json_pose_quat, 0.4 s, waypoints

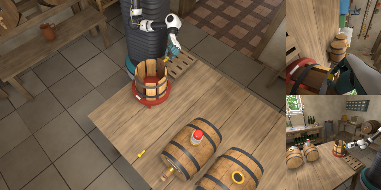R 439 -532 959, -21 -76 -61, 96 -27 0, 6, tips 16 31 124, 16 59 126, 7 45 62, -10 43 56, -22 42 51. Base. Camera 771 -1320 1909, -30 43 -85, 86 50 -5
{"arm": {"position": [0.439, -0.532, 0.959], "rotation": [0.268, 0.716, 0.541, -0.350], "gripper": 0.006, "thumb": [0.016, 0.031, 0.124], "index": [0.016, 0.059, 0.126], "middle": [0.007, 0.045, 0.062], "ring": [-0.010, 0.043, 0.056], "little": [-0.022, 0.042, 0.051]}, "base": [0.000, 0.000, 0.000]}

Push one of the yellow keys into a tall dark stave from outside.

{"arm": {"position": [0.434, -0.547, 0.958], "rotation": [0.268, 0.715, 0.542, -0.351], "gripper": 0.000, "thumb": [0.019, 0.043, 0.121], "index": [0.018, 0.047, 0.122], "ring": [-0.011, 0.043, 0.056], "little": [-0.021, 0.042, 0.051]}}
